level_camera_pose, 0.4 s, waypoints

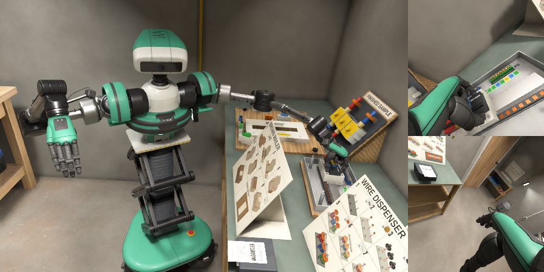R -376 516 748, 0 100 0, 45 0 -90, 96, tips 15 -12 123, 21 106 124, 4 106 125, -13 107 122, -28 104 102. L 572 733 1034, 1 100 -4, -99 2 14, 25, tips 15 -20 124, 15 -74 125, 7 -45 62, -10 -43 56, -22 -42 51. Base. Camera 826, 1 49 87, 100 -3 0
R406629437500600500545500410096t500500500i500500500m500500500r500500500l500500500 L643683509501600496401502514025t500500500i500500500m500500500r500500500l500500500 B500500500

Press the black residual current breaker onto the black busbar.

R407629437500600500545500410096 L643689509501600497401501514009t503465489i505533488l501501501
